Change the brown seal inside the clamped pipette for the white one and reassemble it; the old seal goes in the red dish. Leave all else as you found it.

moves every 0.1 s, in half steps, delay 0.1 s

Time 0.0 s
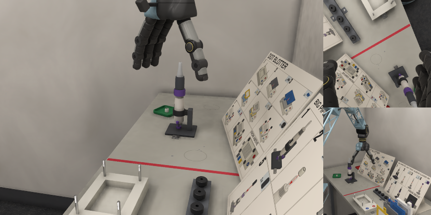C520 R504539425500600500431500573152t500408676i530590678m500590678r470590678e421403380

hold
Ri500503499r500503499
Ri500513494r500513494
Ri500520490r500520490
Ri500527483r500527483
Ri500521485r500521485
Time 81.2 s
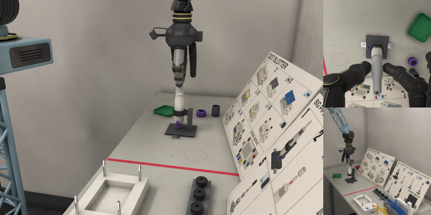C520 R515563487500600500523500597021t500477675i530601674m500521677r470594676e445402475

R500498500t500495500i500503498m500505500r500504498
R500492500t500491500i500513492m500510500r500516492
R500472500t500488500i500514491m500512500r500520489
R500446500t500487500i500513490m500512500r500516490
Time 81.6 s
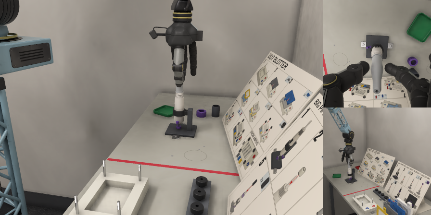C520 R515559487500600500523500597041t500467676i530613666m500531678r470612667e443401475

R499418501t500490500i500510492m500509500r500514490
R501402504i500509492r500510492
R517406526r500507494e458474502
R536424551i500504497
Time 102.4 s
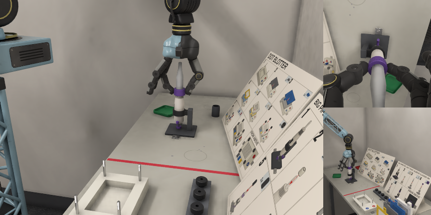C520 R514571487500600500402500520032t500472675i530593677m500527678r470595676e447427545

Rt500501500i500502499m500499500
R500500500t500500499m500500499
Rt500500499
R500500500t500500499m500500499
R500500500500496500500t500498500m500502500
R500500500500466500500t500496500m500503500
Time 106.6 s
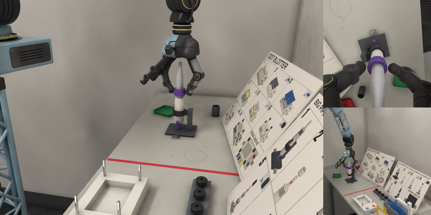C520 R514571488500600500415500552044t500465675i530625657m500533678r470624657e451408462

Rt500506500m500494500
R500502500t500509500m500491500
Rt500502500m500496499
Rt500510497i500496503m500483494r500495504
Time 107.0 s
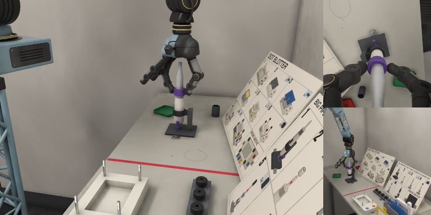C520 R514571488500600500415500553035t500470676i530624657m500528678r470624657e451408462

Rt500520492i500493506m500468486r500493506
R500500500500524500500t500527489i500493506m500460481r500492506
R499500499499568499500t500526490i500492506m500462482r500492506
R497500500499602499500t500527490i500492506m500460482r500492506
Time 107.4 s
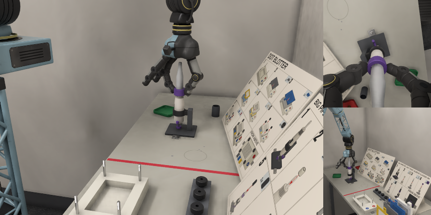C520 R514572488500600500427500568031t500471675i530617664m500526677r470616664e451408465

R497498500500614500500i500492506r500492505
R497498500500616500500i500492505m500461482r500492505
R497500500500616500500i500492505r500492505
R496500501500616500500i500493504r500492505
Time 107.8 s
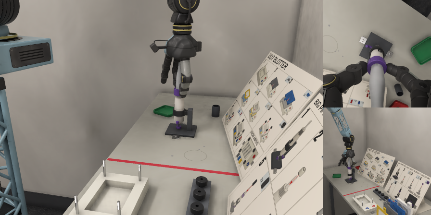C520 R515572487500600500498500600031t500471675i530606671m500525677r470606670e450406476

R496500501500614500500t500527489i500493504r500492505
R496500504499614501500r500493503
R496500504499616501500
R496500504500616500500i500497501r500497501
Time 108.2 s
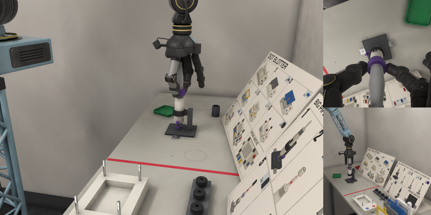C520 R515572487500600500578500563031t500471675i530600674m500525677r470596675e450406486

R497500506500616500500
R497500506500616500500i500497501r500498501
R499500507500616500500i500497501
R499500507500614500500
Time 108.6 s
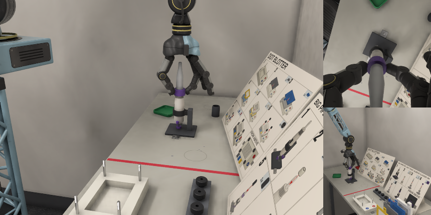C520 R514572486500600500600500497031t500471675i530596676m500525677r470595676e449407497

R500500508501614501500
R500500508501616501500
R503500509499616501500
R503500509499614501500
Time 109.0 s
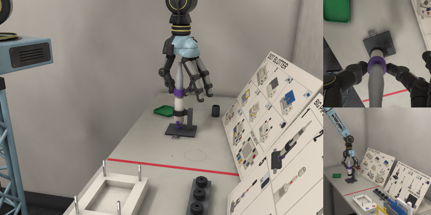C520 R514572486500600500559500419031t500471675i530595676m500526677r470595676e449409508

R503500509500612500500
R504500507500610500500
R506500506500610500500
R506502506500608500500
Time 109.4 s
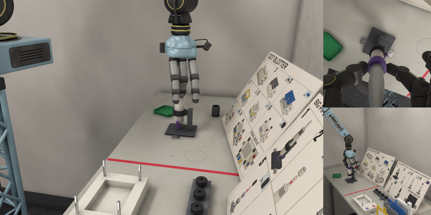C520 R513572486500600500496500400031t500472675i530595676m500526677r470595676e448413520

R506502503500606500500
R506502503500606500500
R506502503500604500500
R504502501500600500500e500534557
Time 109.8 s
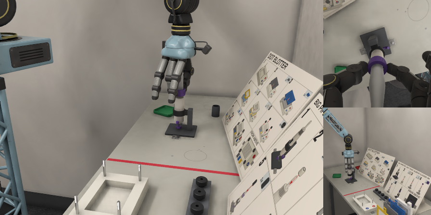C520 R514572487500600499424499436031t500472675i530595676m500526677r470595676e447418531

R506502500500590500500
R504502499500580500500
R504502499500566500500
R504502499500552500500
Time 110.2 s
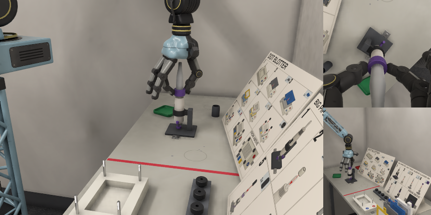C520 R514572487499600500402499482031t500472675i530595676m500526677r470595676e447424540

R501502499500540500500
R501502499501530499500
R503502497501518499500
R501500496
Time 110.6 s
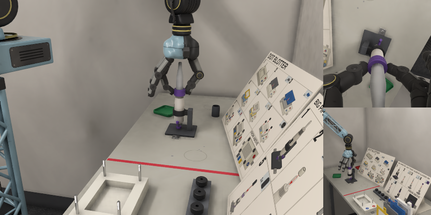C520 R514572487500600500400500499031t500472675i530595676m500526677r470595676e447426542

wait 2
Rt500516495m500475491
Rt500503499m500495499
Rt500499500m500500501
Rm500499500
R500500497t500499500m500499500
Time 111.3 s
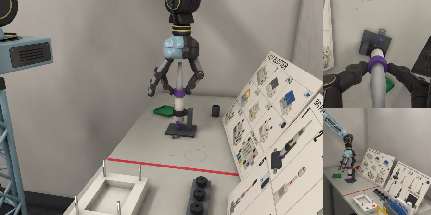C520 R514572487500600500400500499035t500470675i530595676m500529678r470595676e447426542

Rt500499500m500500499
R500498500t500496500m500503499
R500492500t500492500i500513493m500507499r500514493
R500472500500496500500t500493501i500517491m500507500r500520489
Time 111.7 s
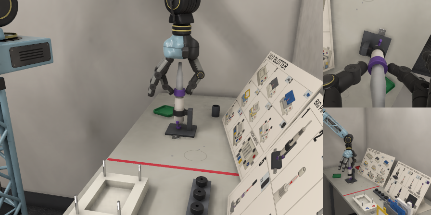C520 R514571487500600500400500500042t500467675i530598675m500532677r470598675e447425542

R499446499500492500500t500496501i500517490m500504501r500522486
R499418499500490500500i500515489r500515489
R500400500499490501500i500513490r500510492e445456498
R503388503499490501500r500506495e441456499
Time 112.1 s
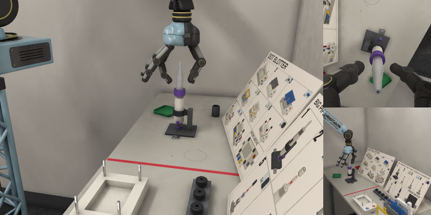C520 R514556486500600500400500494050t500462676i530619661m500536678r470620661e439418541

R511390511499490501500i500505496r500504497
R535412533500490500500i500503498
R559442557500490500500r500501499
R579474577499490501500
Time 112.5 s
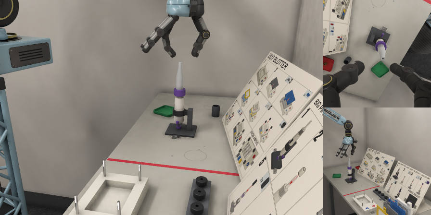C520 R521538492500600500401500487050t500462676i530625657m500536678r470625657e432413541

R586492581499490501500
R586500581500490500500r500503497
R587506580501490499500
R584520580501490499500
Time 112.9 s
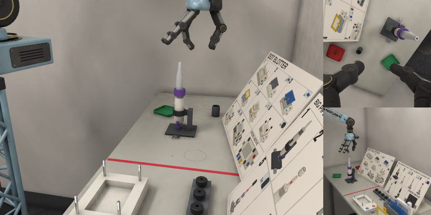C520 R538537509499600499402499480050t500462676i530625657m500536678r470622659e439422547

R577538576501490499500
R563566561501490499500
R546590544503490497500
R527608524503490497500e542560515
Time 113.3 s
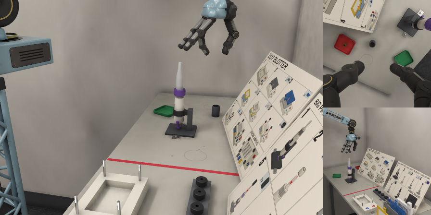C520 R552552522499600499404499472050t500462676i530625657m500536678r470622659e449435550

R511616509503490497500
R501620501501490499500
R499618499501492499500
R500614500501494499500
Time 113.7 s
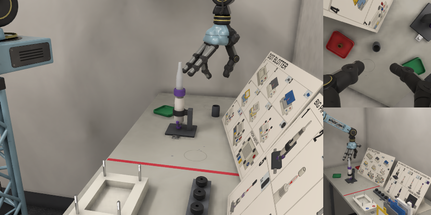C520 R553575523499600500406499466050t500462676i530625657m500536678r470622659e456446552

R499606499
R499586499
R500562500
R500532500
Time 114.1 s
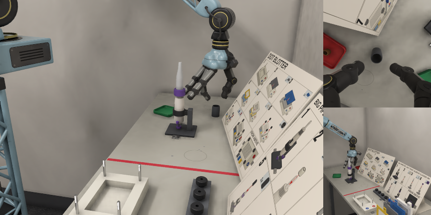C520 R553590522499600500406500466050t500462676i530625657m500536678r470622659e462455552

hold
hold
hold
hold
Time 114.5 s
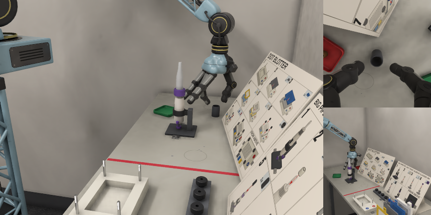C520 R552592522500600500406500466050t500462676i530625657m500536678r470622659e462456552

R501528499t500504500m500496500r500502498e506522506
R503552500t500507500m500493500
R503558500t500510500m500490500
R503538500t500511500m500489500r500503497
R499518499t500511500m500489500
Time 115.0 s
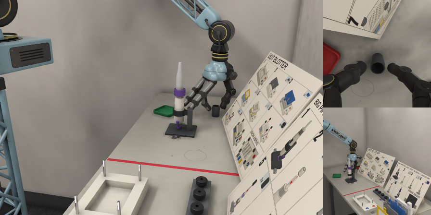C520 R553601522500600500406500466031t500472676i530625657m500526678r470621660e465463553

Rt500504499i500499501m500495498r500503497
Rt500506498i500496503m500489496r500500499
R500498500t500510496i500492507m500483493r500496503
R500478500i500493506m500483494r500494505
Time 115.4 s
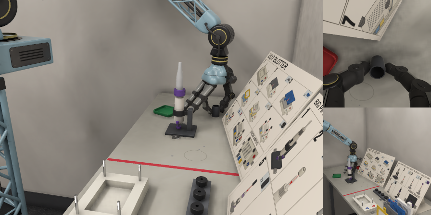C520 R553602522500600500406500466026t500474676i530622659m500524678r470618663e465463553

R500454500t500511496i500492506m500482494r500495504
R500422500i500492506r500496503
R499400499i500492506
R499386499i500492505r500497502
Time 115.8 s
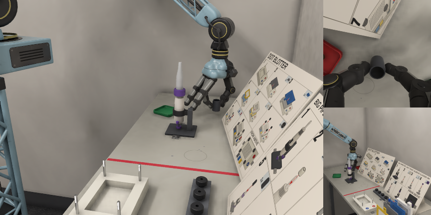C520 R553591522500600500406500466025t500475675i530613667m500523678r470611668e461454552

R499380499e463440500
R500378500
R500378500499500501500i500495503r500499501
R501378499i500494503
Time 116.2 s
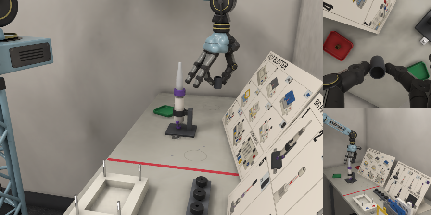C520 R553567522500600500406501466025t500475675i530605671m500523678r470608670e454442551

R497380497
R485386487
R468394470i500497501r500501499
R445418450i500496501
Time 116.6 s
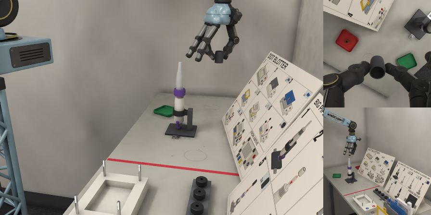C520 R550541520500600500406500466025t500475675i530598675m500523678r470606672e446429548

R430444434
R417472424e449442480
R413488417
R410498417
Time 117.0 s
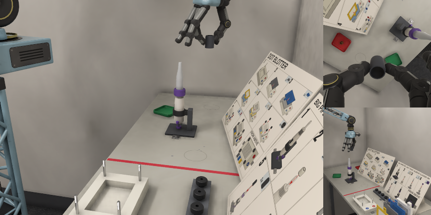C520 R537533507500600500406501466025t500475675i530595676m500523678r470603673e435416543

R412504419
R417512424
R430524434
R452534454
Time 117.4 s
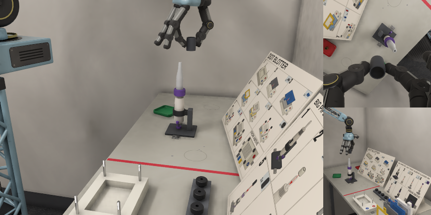C520 R519534492500600501406501466025t500475675i530595676m500523678r470603674e429408536

R475538474
R490526493
hold
hold
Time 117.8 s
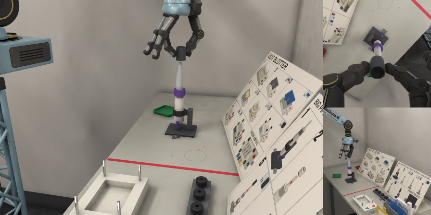C520 R514540487500600500406500466025t500475675i530595676m500523678r470603674e430408535

hold
hold
R500524500t500518493i500502499m500472488r500507496
R499548499t500526489m500460480
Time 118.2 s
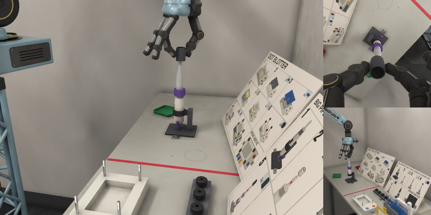C520 R514543487500600500406499466024t500475675i530596675m500523677r470606672e431409536

R499564499t500527488i500501500m500459479r500505497
R501564499i500499501r500501499
R500562500
R500560500i500498501
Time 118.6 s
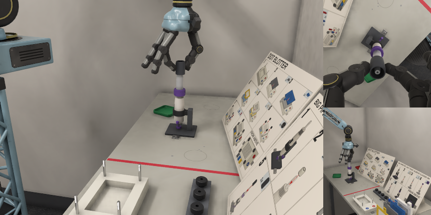C520 R514554487499600500406499466023t500476675i530596676m500522677r470606672e438414537

R500552500
R500540500
R499526501
R500518500
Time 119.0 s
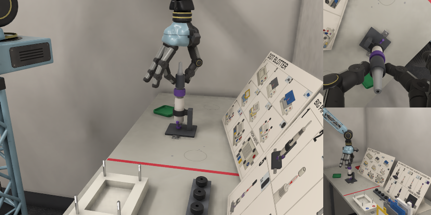C520 R514563487499600500406499466023t500476675i530595676m500523677r470603673e443418537

R500514500
R500516500
R500522500
R500524500
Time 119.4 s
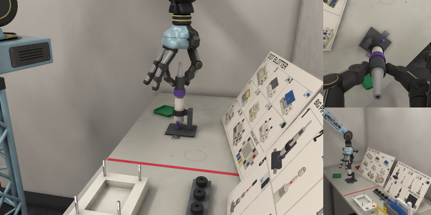C520 R514564487500600500406500466023t500477674i530595676m500523677r470603673e443419537

R500524500
hold
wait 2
R500512500
R500504500
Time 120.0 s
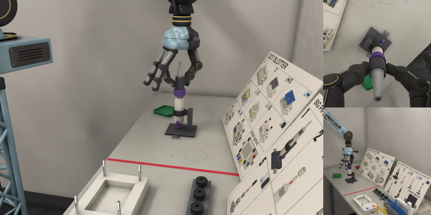C520 R514565487500600500406500466023t500477674i530595676m500523676r470603673e444419537

R500498500
R500494500
R500494500
hold
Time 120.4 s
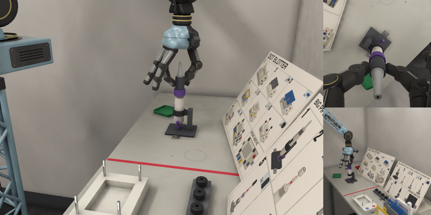C520 R514564487499600500406499466023t500476675i530595676m500523677r470603673e443419537

hold
Rt500514495m500478492r500502499
R500498500t500501500m500499500r500501500
Rt500499500m500501500
hold
Rt500500499r500499501
